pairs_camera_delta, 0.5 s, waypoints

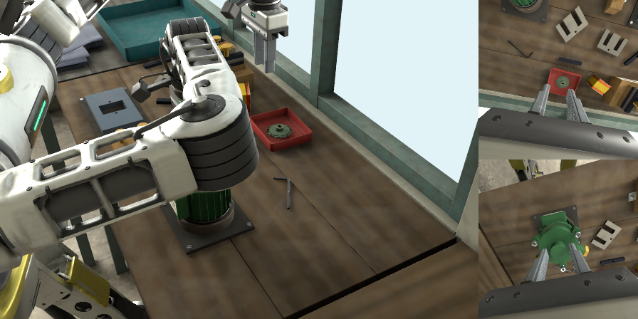R -70 -16 876, 3 80 61, -46 -53 72, 40. L 52 -201 1026, 3 80 60, -43 -53 73, 34. Base. Camera 679, -3 -80 -60

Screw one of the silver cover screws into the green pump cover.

R: position x=-2 y=+8 z=-30 rotation rx=-1.0 ry=-26.0 rz=-19.7 grip=-26 | L: position x=+0 y=+0 z=+0 | base forward=+0 left=+0 turn_left=+0.0
